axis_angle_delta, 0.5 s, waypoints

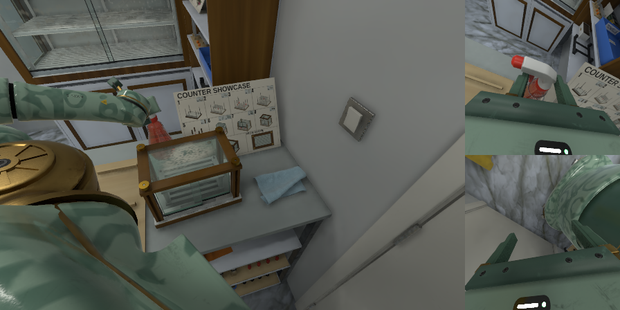R -9 -254 641, 1 0 -100, -32 95 -1, 110. L 316 684 1124, 41 73 -55, 91 -37 18, 49. Base. Camera 87 57 1516, 51 49 -71, 69 -72 0

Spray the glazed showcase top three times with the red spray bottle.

right position: 0.0 0.0 0.0
left position: 1.0 0.3 -3.4; rotation: -0.08 0.20 -0.98 17.4; gripper: 4.4
base: 0.0 0.0 0.0
